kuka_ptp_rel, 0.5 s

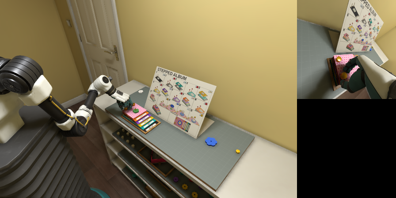R joints 12 5 89 -32 -97 80, 427 -370 887, 0 0 -100, 6 -100 0, 28, tips 15 25 125, 24 68 125, 7 68 125, -10 41 65, -21 39 59. Torso joints 440. Base. Camera -468 -675 1558, 82 14 -56, 11 -99 -8

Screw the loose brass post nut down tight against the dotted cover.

PTP_REL {A1 -0.33, A2 0.87, A3 3.25, A4 1.30, A5 -0.10, A6 -4.84}
GRIP(29.2)
